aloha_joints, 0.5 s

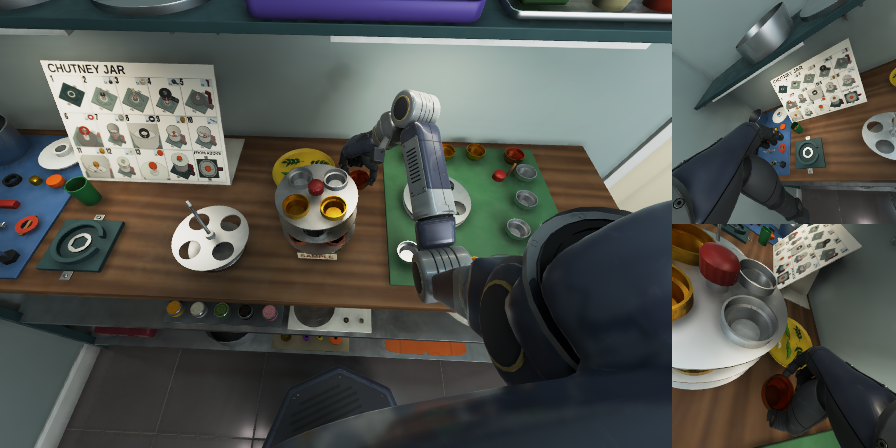R joints 25 35 -10 79 31 -92 -46, 545 -273 90, -8 -5 -100, 79 61 -9, 32, tips 15 14 124, 15 78 125, 7 45 63, -10 42 56, -22 42 51. L joints 69 87 -48 95 76 -97 19, 485 367 394, 0 0 -100, -100 0 0, 96, tips 15 12 123, 21 -106 124, 4 -106 125, -13 -107 122, -28 -104 102. Torso joints 649. Base. Head -22 57. Camera 98 -26 656, 50 -21 -84, -38 -92 0
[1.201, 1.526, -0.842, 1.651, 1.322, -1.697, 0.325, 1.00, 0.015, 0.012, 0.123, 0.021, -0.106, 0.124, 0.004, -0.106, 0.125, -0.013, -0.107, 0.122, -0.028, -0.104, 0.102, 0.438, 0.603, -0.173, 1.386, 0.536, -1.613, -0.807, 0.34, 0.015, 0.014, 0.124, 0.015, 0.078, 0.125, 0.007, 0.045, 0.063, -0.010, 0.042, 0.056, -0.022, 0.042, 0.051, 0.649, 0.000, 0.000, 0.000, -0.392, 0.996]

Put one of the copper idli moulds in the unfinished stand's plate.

[1.202, 1.526, -0.841, 1.652, 1.324, -1.698, 0.325, 1.00, 0.015, 0.012, 0.123, 0.021, -0.106, 0.124, 0.004, -0.106, 0.125, -0.013, -0.107, 0.122, -0.028, -0.104, 0.102, 0.208, 0.819, -0.230, 1.059, 0.566, -1.467, -0.781, 0.18, 0.015, 0.026, 0.123, 0.016, 0.065, 0.124, 0.007, 0.044, 0.063, -0.010, 0.042, 0.056, -0.021, 0.041, 0.052, 0.649, 0.000, 0.000, 0.000, -0.392, 0.996]
